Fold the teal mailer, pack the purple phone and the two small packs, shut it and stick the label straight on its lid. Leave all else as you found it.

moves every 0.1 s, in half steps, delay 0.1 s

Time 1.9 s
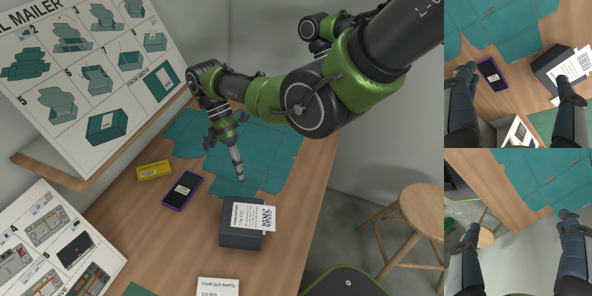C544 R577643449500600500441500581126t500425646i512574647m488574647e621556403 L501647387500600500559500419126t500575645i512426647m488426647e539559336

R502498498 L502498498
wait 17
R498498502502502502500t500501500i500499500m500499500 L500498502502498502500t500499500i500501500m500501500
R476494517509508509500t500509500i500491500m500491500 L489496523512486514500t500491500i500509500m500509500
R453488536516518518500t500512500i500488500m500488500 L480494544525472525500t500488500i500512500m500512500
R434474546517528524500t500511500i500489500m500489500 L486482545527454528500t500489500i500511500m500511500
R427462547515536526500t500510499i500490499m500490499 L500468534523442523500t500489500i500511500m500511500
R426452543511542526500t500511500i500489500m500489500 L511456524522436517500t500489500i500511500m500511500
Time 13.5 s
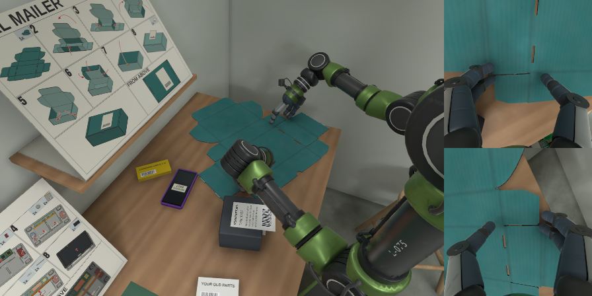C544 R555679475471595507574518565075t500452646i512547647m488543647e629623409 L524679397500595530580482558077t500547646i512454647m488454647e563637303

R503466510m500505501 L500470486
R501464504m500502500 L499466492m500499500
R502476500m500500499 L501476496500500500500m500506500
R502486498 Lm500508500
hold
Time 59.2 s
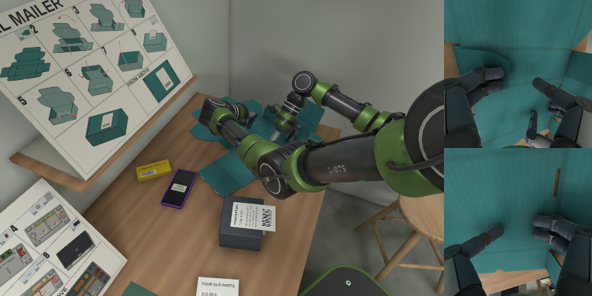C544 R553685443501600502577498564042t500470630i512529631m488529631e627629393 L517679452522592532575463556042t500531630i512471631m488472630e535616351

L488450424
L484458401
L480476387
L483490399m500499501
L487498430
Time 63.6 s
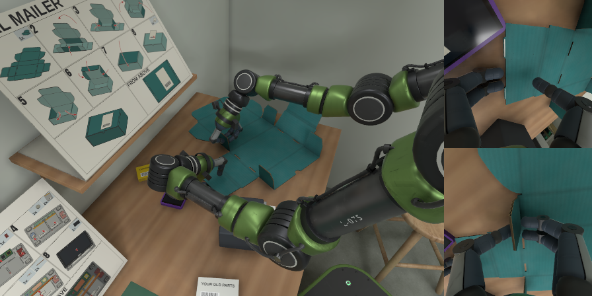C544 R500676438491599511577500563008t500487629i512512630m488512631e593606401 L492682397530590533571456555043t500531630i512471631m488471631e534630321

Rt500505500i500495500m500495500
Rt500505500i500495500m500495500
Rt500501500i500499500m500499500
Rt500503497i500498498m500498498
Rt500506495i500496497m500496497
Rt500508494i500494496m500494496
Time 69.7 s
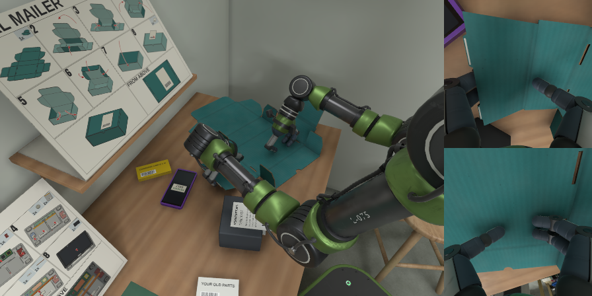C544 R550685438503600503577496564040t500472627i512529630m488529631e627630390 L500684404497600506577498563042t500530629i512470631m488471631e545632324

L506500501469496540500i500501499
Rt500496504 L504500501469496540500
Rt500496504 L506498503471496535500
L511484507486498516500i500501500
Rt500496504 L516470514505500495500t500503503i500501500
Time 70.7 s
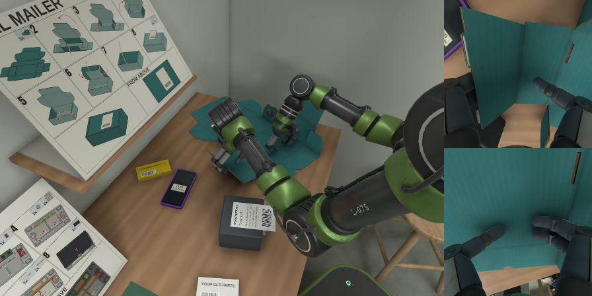C544 R550685438502600502577497564040t500472629i512529630m488529631e627630390 L505675408483598495575516564044t500531630i512470631m488470630e547631328

Rt500493504 L546448536526502467500i500503499m500502500
L553454541526502467500
L557460546524502471500i500504499
Rt500493504 L558470548521502474500
Rt500493504 L559480546517502478500i500503500
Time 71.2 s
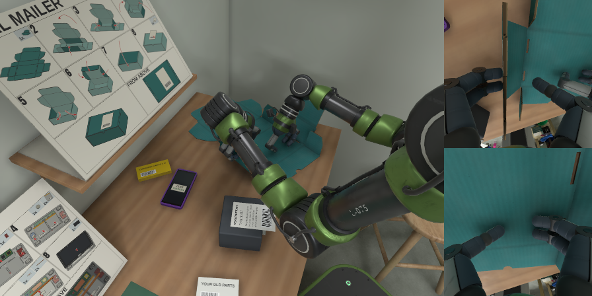C544 R551685438502600502577497564040t500471629i512529630m488529631e627630390 L515665416506599514577487562043t500530630i512471630m488471630e546631328

L553490543514502482500
Rt500492504 L546494536510502485500i500501501
L531498524m500499500
Li500500501
L505500505
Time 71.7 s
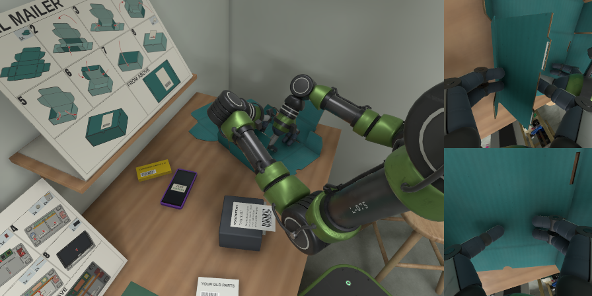C544 R551685438502600502577497564041t500470629i512529630m488529631e627630390 L525662424518596523575472559041t500530630i512472631m488472630e547631330

R502516498
hold
Li500500499
hold
hold
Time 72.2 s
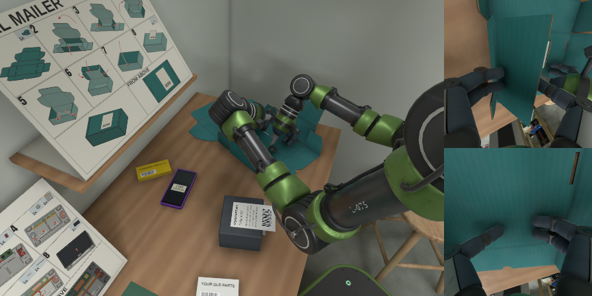C544 R551685438502600502577497564041t500470629i512529630m488529631e627630390 L526662425518596523575471559042t500530630i512472631m488471630e547631330

L498502500
hold
Li500499500
Li500499501
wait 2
R502520498 L482500482m500501501
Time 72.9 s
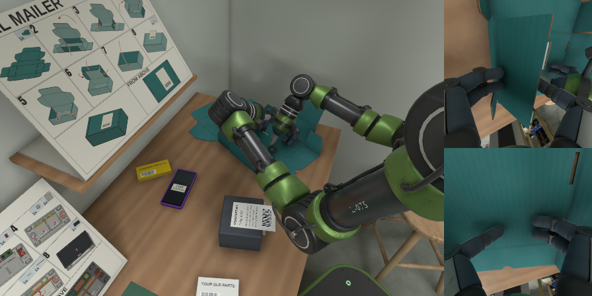C544 R551685438502600502577497564041t500470629i512529630m488529631e627630390 L526662425518596523575471559043t500530630i512471631m488471630e547631330

R502524498t500492505 L467502459502498500500
L462508433502498498500
L476516416502498496500
L496522401505500495500
L516526393505500493500
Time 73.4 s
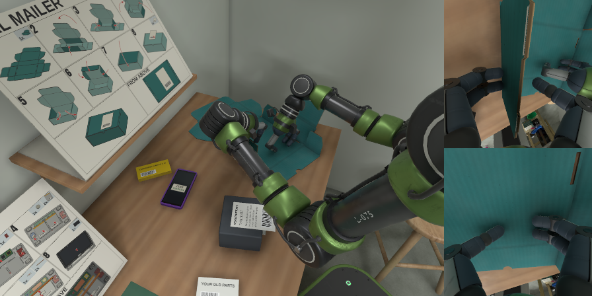C544 R551685438501600502577498564041t500471629i512529630m488529631e627630391 L521664414519595525574469560042t500530630i512471631m488471631e548633324

L541524396509500495500
Rt500491505 L562518405510500499500
L578516413510500501500
L584518424510502501500
Rt500490505 L589532453508502501500
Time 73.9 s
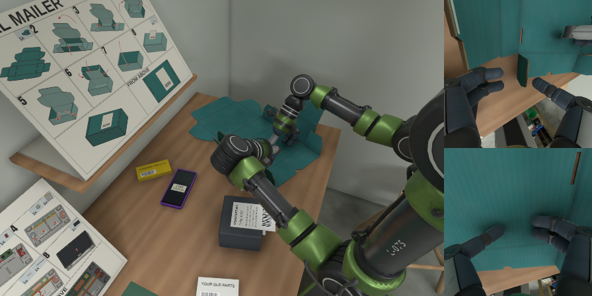C544 R551685438501600502577498564041t500471629i512529630m488529631e627630391 L531668393521593531574464557042t500530630i512471631m488471631e561637305

L590548487
L591562516
L585564529
L555546529
L521522525
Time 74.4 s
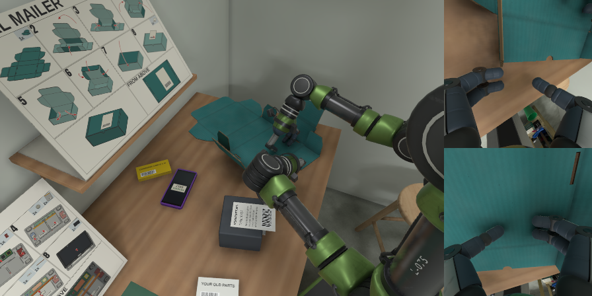C544 R551685438501600502577498564041t500470629i512529630m488529631e627630391 L549678392520592534574463556042t500530630i512471631m488471631e571637292

Rt500490505 L498498518
L490480515
L488468513
L486458516
L481452524m500500499
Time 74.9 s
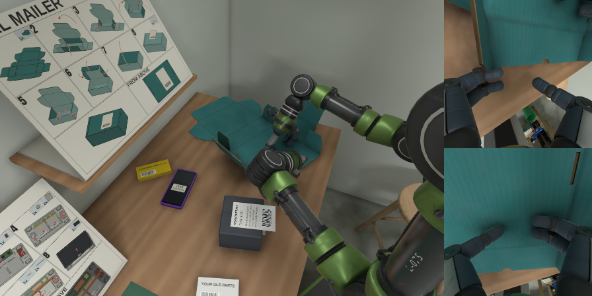C544 R551685438501600502577498564041t500470629i512529630m488529631e627630391 L550676396521592534574463556042t500530630i512471631m488471631e570637293

L474448533i500501499
L464450544
L457456553
L454468561
L451478566
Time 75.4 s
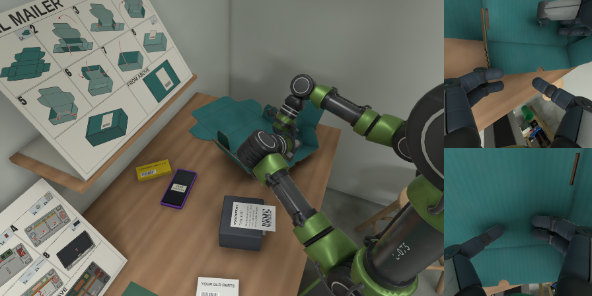C544 R551685438501600502577498564042t500470629i512529630m488529631e627630391 L544666403520592534574463556041t500530630i512472630m488472630e565637301

L451492566i500499501
L451500566
L456506563i500498502
L460510557i500497502
L463514552
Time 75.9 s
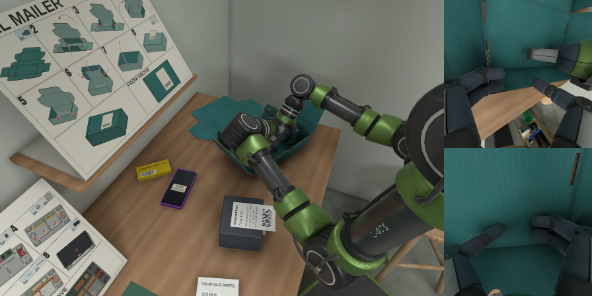C544 R551685438501600502577498564042t500470629i512529630m488529631e627630391 L535665416520592534574463556041t500530630i512473630m488472630e556636315

L466518542m500499501
L476516529i500500499
Li500501500m500497502
Rt500491505
Lm500496502
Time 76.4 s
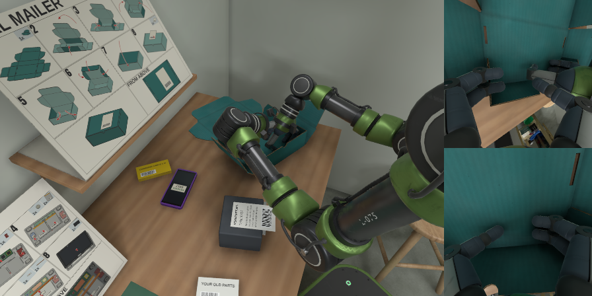C544 R551685438501600502577498564042t500470629i512529630m488529631e627630391 L529666423520592533574463556041t500530630i512471631m488473629e551634322

hold
Lm500495503
L484500516506502503500
L458490543513502512500m500494503
L433480566515504522500
L422474575512506532500
L420470574507506539500m500501499
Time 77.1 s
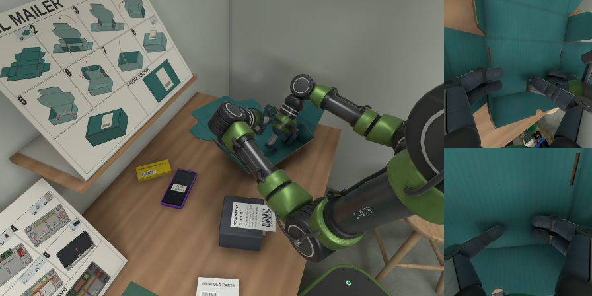C544 R551685438501600502577498564042t500470629i512529630m488529631e627630391 L522665430514591538578466553044t500530630i512471631m488468632e548632326

L422472571503506543500
L425474569500506544500m500503499
L425476567498506546500m500502499
L429492566503504539500
L439518565509502521500
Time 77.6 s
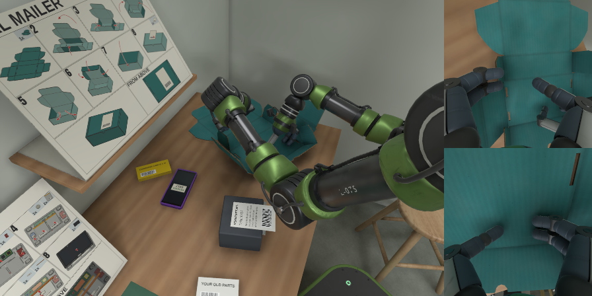C544 R551685438501600502577498564042t500470629i512529630m488529631e627630391 L505659444487591539587491549042t500530630i512471631m488470631e541625340

L454550557518502500500
Rt500492506 L472572547524500483500
L485586538528500471500
L490592533530498468500
L495576522526498471500
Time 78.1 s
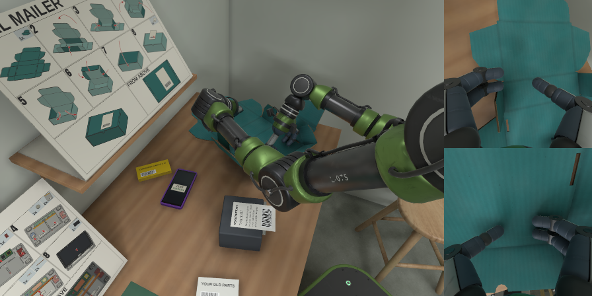C544 R550684438501600502577498564041t500470630i512529630m488529631e627630391 L498671456491585551587481546042t500530630i512471631m488471631e535620347

Rt500491505 L503548504516498482500
L509514493
L511490489
L512474487
L512464487
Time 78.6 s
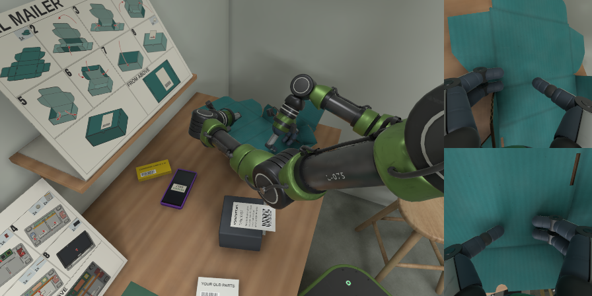C544 R550684438501600502577498564041t500470630i512529630m488529631e627630391 L499677457499580559584468544042t500530630i512471631m488471631e532618347

Rt500491504 L514460482
L519458478
L524458471
L531460466
L536466458m500502499
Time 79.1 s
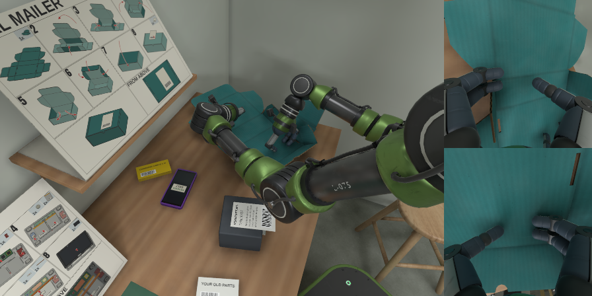C544 R550685438501600502577498564041t500470629i512529630m488529631e627630391 L502669453499580560584468544043t500530630i512471631m488469632e536623342

L542472457
L546482453
L548490452m500503499
L548500452m500502499
L546508453
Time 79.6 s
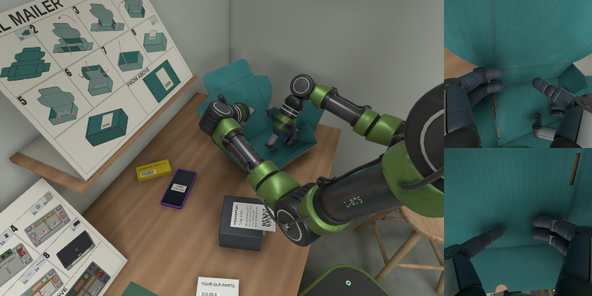C544 R551685438501600502577498564042t500470629i512529630m488529631e627630391 L510663444499580560584468544042t500530630i512471631m488472630e543629333

L542514459
L533518466
L523518475
Lm500499501
Lm500498501
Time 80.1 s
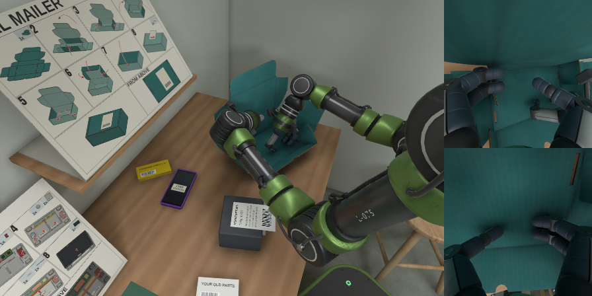C544 R551685438501600502577498564042t500470629i512529630m488529631e627630391 L517665437499581559584468544041t500530630i512471631m488473629e550633325

hold
Lm500497502
hold
R504516497502500496500 Lm500496502
R507480493503500504500 L502512496
R509436489504500515500 L505516495
R522396483505498527500 L507516495
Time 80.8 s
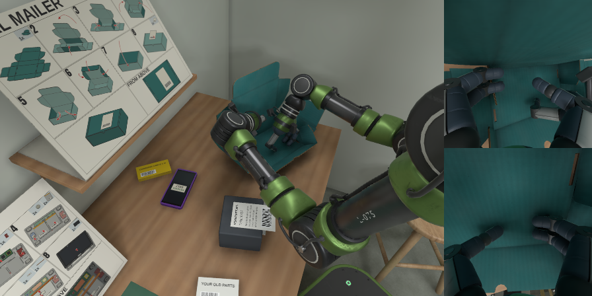C544 R551684438500600502577498564044t500468631i512529630m488529631e628630390 L518665436499581559584468544041t500530630i512471631m488473630e550633324

R539376477502498534500t500504498 Lm500494504
R564388470495496540500t500507496 Lm500493504
R581408466489494541500t500507496 L502512498m500493504
R590452471483492542500 Lm500493504
R583490480479492540500t500502499 Lm500493504
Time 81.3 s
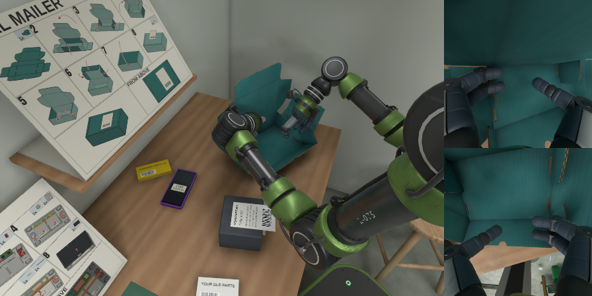C544 R559663434477597501574517565044t500468631i512529630m488529631e640635382 L518666436499581559584469545041t500530630i512471631m488473629e551634323

R548514502482494528500 Lm500492504
R505518525
R470514543
R455510551498500500500 Lm500492504
R451510552i500501501
